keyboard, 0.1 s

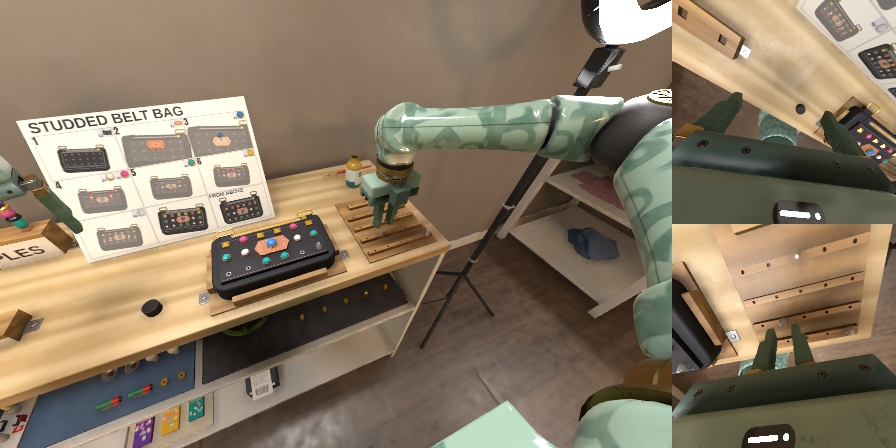R 110 378 402, 0 100 -1, 93 1 37, 22. L -455 261 227, 0 100 0, 74 0 67, 110. Base. Camera 1282, 0 70 72, 100 0 0

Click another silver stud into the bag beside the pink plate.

R> f3
